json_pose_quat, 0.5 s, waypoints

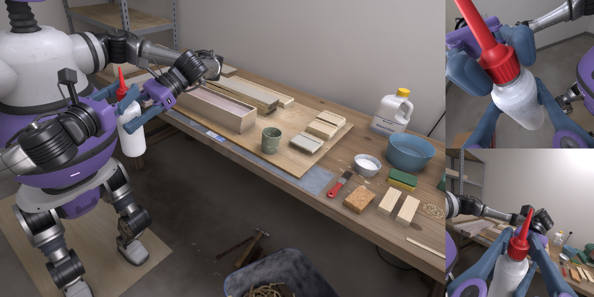R 460 34 432, -34 94 7, 94 34 0, 26. L 458 22 355, -13 -90 -42, -99 14 0, 43. Camera 1005 -272 721, -51 62 -60, 75 66 5
{"right": {"position": [0.460, 0.034, 0.432], "rotation": [0.598, -0.394, -0.558, -0.420], "gripper": 0.026}, "left": {"position": [0.458, 0.022, 0.355], "rotation": [0.406, 0.553, -0.636, 0.353], "gripper": 0.043}}

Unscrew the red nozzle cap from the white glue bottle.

{"right": {"position": [0.455, 0.032, 0.434], "rotation": [0.686, -0.239, -0.639, -0.254], "gripper": 0.000}, "left": {"position": [0.454, 0.024, 0.357], "rotation": [0.481, 0.380, -0.752, 0.242], "gripper": 0.037}}
